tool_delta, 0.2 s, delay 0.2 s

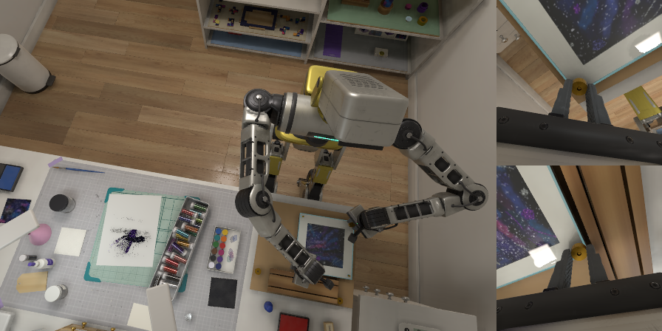R 205 1098 -52, 0 100 0, -34 0 -94, 23. L 427 1098 108, 1 100 0, -55 0 84, 22. Base. Camera 1145, 1 95 30, 100 -1 0

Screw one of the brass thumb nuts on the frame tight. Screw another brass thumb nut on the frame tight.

R500500499500501521477 L500500499500500521478
